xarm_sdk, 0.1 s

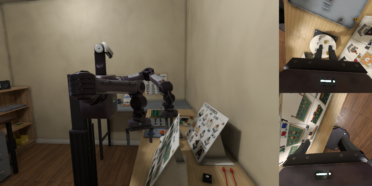R 334 -281 164, 0 0 -100, -92 -40 0, 110. L 507 52 124, 1 0 -100, 97 25 1, 20. Base. Camera 430 -1086 545, -11 98 -15, 99 11 -3
right.set_servo_cartesian([334.5, -280.9, 164.2, 180.0, 0.1, -66.2])
right.set_gripper_position(850)
left.set_servo_cartesian([506.6, 51.7, 124.3, 179.7, 0.1, 104.7])
left.set_gripper_position(155)
base.move(0.0, 0.0, 0.0)

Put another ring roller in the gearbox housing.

right.set_servo_cartesian([334.2, -281.2, 164.2, 180.0, 0.1, -66.2])
left.set_servo_cartesian([491.5, 81.0, 145.8, 179.8, 0.0, 104.7])
left.set_gripper_position(201)
